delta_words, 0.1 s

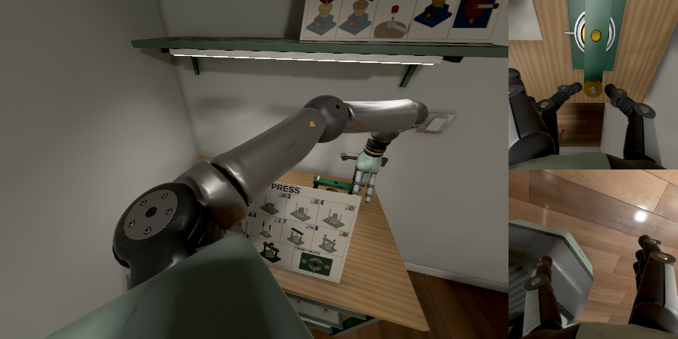R 199 1123 -373, 14 99 -6, 12 -7 -99, 126, tips 0 -75 145, 23 74 147, 0 74 147, -23 74 147. L 412 487 484, 1 100 0, 31 0 95, 35, tips 0 27 145, 23 -101 130, 0 -25 147, -23 -97 134. Base. Head 58 41. Camera 1499, 0 65 76, 100 0 0

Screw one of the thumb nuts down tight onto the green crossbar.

R away 1 tipaway 0t500500500i500500500m500500500r500500500 L right 1 ccw 28 close 1t500500500i500499499m500500500r500496496 E499500
